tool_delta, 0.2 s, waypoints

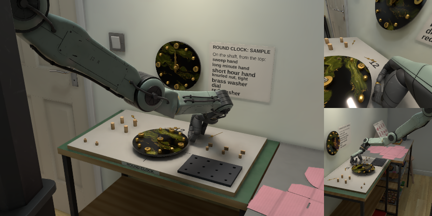R 99 648 1257, -36 93 1, 4 0 100, 0, tips 23 41 128, 25 67 131, 8 52 83, -13 49 74. Base. Camera 1517, -1 38 93, 100 2 0

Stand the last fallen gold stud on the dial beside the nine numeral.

R505500488t500503499i500497499m500501496r500500498 B500500500
